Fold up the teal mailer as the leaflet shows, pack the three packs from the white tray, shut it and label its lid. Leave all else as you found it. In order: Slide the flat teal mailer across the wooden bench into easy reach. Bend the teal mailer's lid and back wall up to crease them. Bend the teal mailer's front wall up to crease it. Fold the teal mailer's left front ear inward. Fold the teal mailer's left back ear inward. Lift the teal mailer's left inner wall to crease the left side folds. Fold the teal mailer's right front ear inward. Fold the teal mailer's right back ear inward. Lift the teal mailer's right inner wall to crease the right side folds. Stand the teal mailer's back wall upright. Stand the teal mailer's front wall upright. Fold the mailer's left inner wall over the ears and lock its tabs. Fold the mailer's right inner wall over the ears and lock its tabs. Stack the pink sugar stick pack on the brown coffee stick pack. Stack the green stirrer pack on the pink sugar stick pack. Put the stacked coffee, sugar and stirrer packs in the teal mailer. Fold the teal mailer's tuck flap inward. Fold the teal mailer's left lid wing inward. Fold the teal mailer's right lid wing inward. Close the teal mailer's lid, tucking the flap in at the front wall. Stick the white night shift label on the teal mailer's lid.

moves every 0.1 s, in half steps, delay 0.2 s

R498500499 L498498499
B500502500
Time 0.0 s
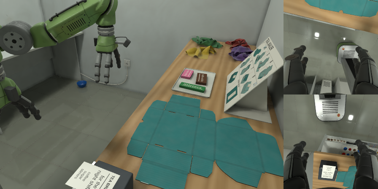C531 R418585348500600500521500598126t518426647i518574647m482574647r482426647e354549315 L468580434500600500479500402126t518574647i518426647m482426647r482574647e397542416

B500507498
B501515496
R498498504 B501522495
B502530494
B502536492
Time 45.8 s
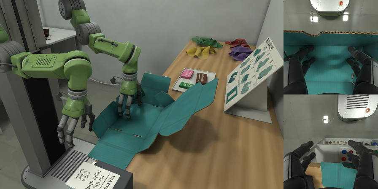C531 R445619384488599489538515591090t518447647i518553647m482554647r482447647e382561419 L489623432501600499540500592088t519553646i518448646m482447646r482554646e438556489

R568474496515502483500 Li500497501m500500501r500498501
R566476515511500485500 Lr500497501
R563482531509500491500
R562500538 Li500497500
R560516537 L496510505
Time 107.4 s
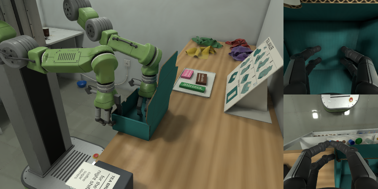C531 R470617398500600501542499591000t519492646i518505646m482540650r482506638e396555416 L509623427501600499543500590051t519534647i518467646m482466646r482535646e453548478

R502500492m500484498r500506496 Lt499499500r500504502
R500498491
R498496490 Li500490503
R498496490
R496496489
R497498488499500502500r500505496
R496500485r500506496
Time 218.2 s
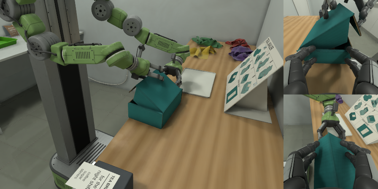C531 R514592453561556557577476441050t518465646i518531647m482549646r482450647e404558443 L531610466457542420412501548080t519548647i518452647m482452647r482550647e489552524

R505504498496500494500t500503499i500493498m500492500r500508500 Lr500502500
R506502496496500494500t500504499i500491498m500490500r500510500
Rt500506499i500491498m500490500r500511500 Lt498498500r500501500
R504502497499500497500t500505500i500493500m500492500r500510500 Li500498500m500502500
R504502497t500505500i500494500m500492500r500510500 Lt500496500i500506500m500507500r500493501
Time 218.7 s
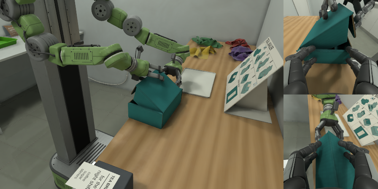C531 R515592453564555554575469442039t518470646i518525645m482543646r482454647e403559444 L531610466457542420412501548080t518547647i518451647m482452647r482552647e489552524

R504502497 Lt500492499i500512499m500513499r500487500
Rt500503499i500497499m500492499r500509499e505510498 Lt500491499i500514499m500512499r500485500
Rt500494501i500512502m500490500r500512500 Lt500493500i500512500m500506500r500488500
R501502498m500488500r500514499 Lt499498500i500508500m500498500
Rm500487499r500515499 Lt499501500i500505500m500494501r500498500
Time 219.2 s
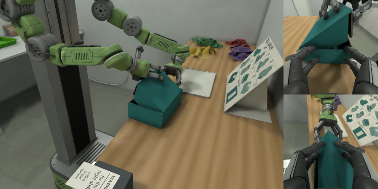C531 R516592452565554553575468442024t518477645i518517645m482539647r482460647e403559444 L531611466457542420412501548073t519543646i518454646m482464646r482545646e489552524

Rm500487499r500514498 Lt499502500i500503500m500493500r500499500
Rm500487499r500513498 Lt499502500i500502500m500494500r500501500
Rm500486498r500512498 Lt499502500i500501500m500496500
R497506501498500499500m500485498e497488501 L495504502t499503500m500496500r500502500e504488500
R496510503495500496500m500484498r500513498 L498494508503502504500i500499500e509482500
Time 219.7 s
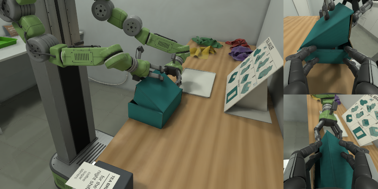C531 R516592452565554553575467442043t518470646i518529647m482535647r482467647e403559444 L531611466457542420412501548073t519544646i518454646m482457646r482544646e489552524

R494514504493500492500m500483497r500514498 L503486512502504501500r500503500e508484502
R493516506492500489500m500483497 L507478514e505490503
R493516506493500490500m500483497r500516497 L508476517t500502500i500499500m500498500r500502500e505488504
R491516505493500490500m500483496r500517496 L509478518i500498500r500502500e506488505
R494514504494500493500m500482496r500517496 L507482514m500498500e507492503
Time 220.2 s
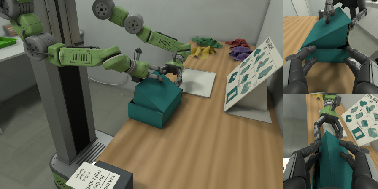C531 R516595453568553550572460444043t518470646i518529647m482534647r482466647e399559445 L532608468455542421413500550076t518546646i518454646m482454646r482546646e490549525

R496508503497500496500m500481496r500518496 Le504496502
hold
Rm500481495r500518496
Rm500480495r500519496
Rr500519495
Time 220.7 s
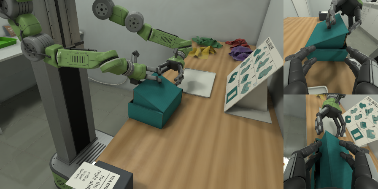C531 R515597453571551549571455445043t518470646i518529647m482533647r482467647e397559445 L533605470455542421413500550079t518548646i518452646m482452646r482547646e491547525

Rm500479495r500520495
L498500499
Rm500478494r500521495
hold
Rm500477494r500522494
hold
R497500501504500502500t500496500i500504500m500480494r500520494 L499496502
R497498505515500516500t500491500i500509500m500486496r500514496 L505478509
R498496510525500532500t500486500i500514500m500492497r500506497 L509458518
R498492508532500544500m500496498r500502499 L511446523
R497494505537500548500t500494500m500499499r500498500 L511446523e503484508
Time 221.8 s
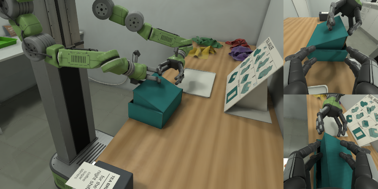C531 R515596454565554554575468442059t518462647i518537647m482531646r482471645e401558444 L535601472455542421413500549079t518548646i518452646m482452646r482547646e491545526

R497494501537500548500m500501499r500496500e539490487 L511446523e504486506
R496498500533498542500m500503500r500490501e532500488 L510450522e506482507
R498502499528498535500m500505501r500488502 L505468513e507486503
R498504499520498527500m500505501r500490501
R495508502512498517500m500506501
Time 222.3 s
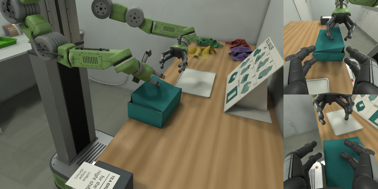C531 R514596455545557569578512439071t518456647i518544647m482535645r482464646e412557440 L538589477456543421413500549079t518548646i518452646m482452646r482547646e491541527

R494514504507500508500m500506501r500497500
R495512502503500504500m500506501 L497498501
R496512503m500506501
R497510501m500506501
R497510501m500506501
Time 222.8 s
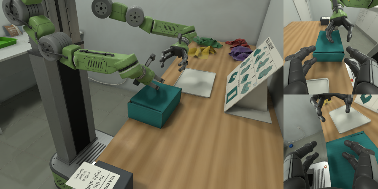C531 R513598456538555574576526441071t518456647i518544647m482541646r482457647e418556438 L538588477455542421413500550079t518548646i518452646m482452646r482547646e491541528

R500508500m500506500
R500508500
hold
Rm500506500
R497502501m500507500
hold
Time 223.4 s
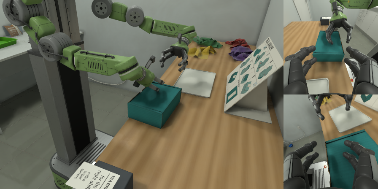C531 R513600456538555574576526441071t518456647i518544647m482542647r482456647e418557438 L538588477455542421413500550079t518548646i518452646m482452646r482547646e491541528

R497498501t500503500i500497500m500500501r500503500 L498498499500502500500t500496500i500503500m500503500r500497500
R498480499t500508500i500492500m500492500r500508500 L500500491503508495500t500491500i500509500m500509500r500491500
R498460495498498499500t500512500i500488500m500488500r500512500 L500502482504514486500t500488500i500512500m500512500r500487500
R496454471491490496500t500512500i500488500m500488500r500512500 L499504473505522480500t500488500i500512500m500512500r500488500
R494460446482478492500t500512500i500488500m500488500r500512500 L499506469506528474500t500489500i500512500m500512500r500488500
R494474422472468489500t500512500i500488500m500488500r500512500 L501508461508534468500t500489500i500512500m500512500r500488500
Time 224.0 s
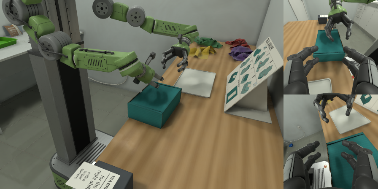C531 R513595455538556574577525442054t518465647i518535647m482535647r482465647e418556438 L538589475452546425417504556061t518538646i518461646m482461646r482538646e493541526

R490488407466462488500t500504499i500493499m500493499r500507499 L499508455509538467500t500489500i500512500m500512500r500488500
R489494400465458486500t500514495i500479493m500479493r500521493 L498504453510540465500t500488500i500512500m500512500r500488500
R490494398463458485500t500502500i500497500m500497500r500503500 L493502453511540463500t500496499i500506499m500506499r500495499
R489494400462458487500t500507498i500490497m500490497r500510497 L492496452511540463500t500487495i500520493m500520493r500481493
R489494400462458487500t500496502i500507503m500507503r500493503 L491492454511540463500t500498500i500503500m500503500r500497500
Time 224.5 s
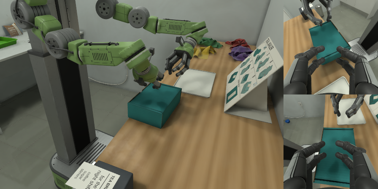C531 R510591430522573565595500468015t518483644i518514644m482514643r482486643e430549429 L538592463447568449447520583025t518520646i518479646m482479646r482521646e497541516

R489494400462456487500t500497502 L490492460510540465500t500493498i500510497m500510497r500490497
R488494402462458487500 L489494471510540465500t500505503i500494504m500494504r500506504
R488494402460458486500 L493498492510540465500t500503502i500495502m500495502
R488494402460458486500 L494500517510542465500e472508494
R488494402461458484500e515504476 L492502536508542464500e463506505
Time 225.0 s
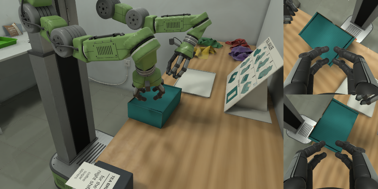C531 R508590406512588546599485504025t518479647i518520646m482520646r482480646e437546422 L536591455457586472484523596013t518516645i518486645m482487645r482514645e495541509

R488494404463458485500 L490500544510540465500r500501500e454502514
R488494404462458487500e507506486 L490498546510540465500e449510518
R488496402460458486500e505500489 L488500545510540465500e448520522
R489494400461458484500 L488500545511542463500
R488496402461458484500 L489500541511538468500
